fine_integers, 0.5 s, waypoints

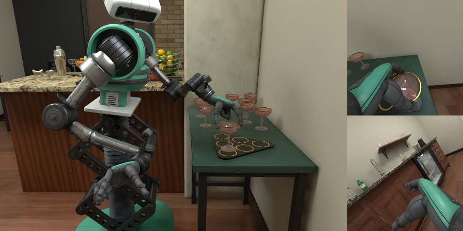R 119 -544 77, 31 -93 -20, -92 -34 17, 96, tips 15 -12 123, 21 106 124, 4 106 125, -13 107 122, -28 104 102. L 463 -141 130, 15 -48 -87, -97 -26 -2, 82, tips 16 2 125, 24 -95 126, 6 -96 125, -10 -43 56, -22 -41 51. Base. Camera 271 -1140 465, -3 96 -28, 100 3 -1
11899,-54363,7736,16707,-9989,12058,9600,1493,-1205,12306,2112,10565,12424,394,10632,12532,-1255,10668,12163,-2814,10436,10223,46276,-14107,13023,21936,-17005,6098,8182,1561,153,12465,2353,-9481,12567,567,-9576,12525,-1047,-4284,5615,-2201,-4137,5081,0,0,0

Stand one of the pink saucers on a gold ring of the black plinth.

11861,-54376,7743,16704,-9995,12059,9600,1492,-1200,12307,2112,10562,12425,393,10631,12533,-1256,10666,12164,-2815,10434,10224,46374,-14119,11116,21632,-17475,6201,6694,1669,-1344,12566,2253,-8510,12665,606,-8960,12526,-1067,-4311,5605,-2164,-4139,5079,6,-13,0
